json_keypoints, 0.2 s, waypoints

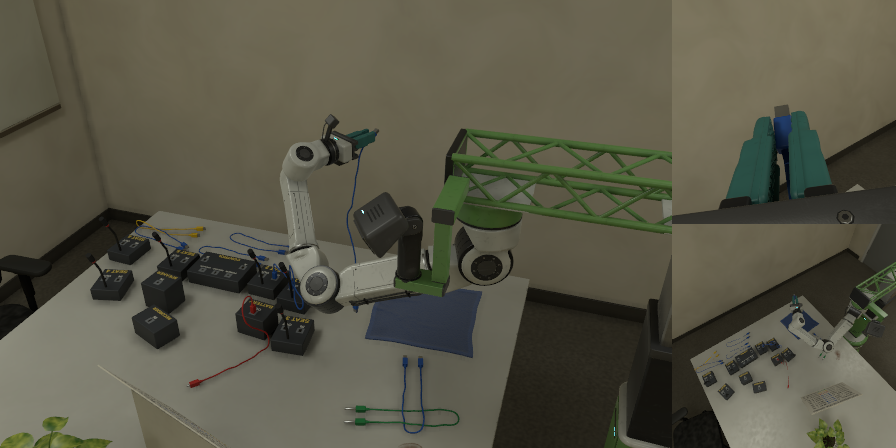R 704 -331 621, -49 -87 1, -87 49 0, 14. Base. Camera 182 1192 1314, 32 -79 -51, -93 -36 -3
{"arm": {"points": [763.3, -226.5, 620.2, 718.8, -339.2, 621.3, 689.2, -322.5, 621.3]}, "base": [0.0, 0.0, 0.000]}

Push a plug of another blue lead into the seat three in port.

{"arm": {"points": [763.4, -227.5, 619.9, 712.8, -336.7, 621.0, 695.5, -326.9, 621.0]}, "base": [1.2, -50.0, 0.001]}
